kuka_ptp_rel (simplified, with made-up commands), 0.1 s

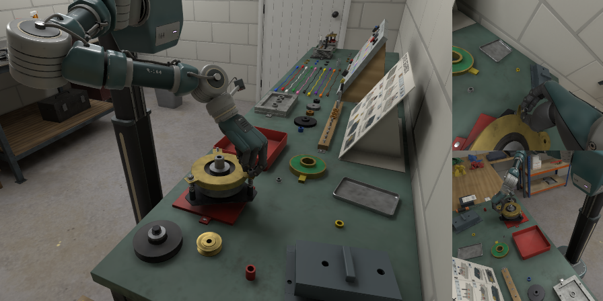R joints 70 71 -93 117 37 -58 74, 503 -273 124, -1 0 -100, 98 -17 -1, 5, tips 15 37 124, 24 57 125, 6 57 125, -10 42 57, -22 42 51. Torso joints 823. Base. Camera 713 -848 534, -37 78 -51, 91 42 -2

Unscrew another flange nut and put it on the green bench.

PTP_REL {A1 2.15, A2 0.82, A3 -2.04, A4 -2.05, A5 7.77, A6 5.92, A7 -13.62}
GRIP(0.0)
SET_ring({ring_x 0.2, ring_y 1.0, ring_z -1.1})
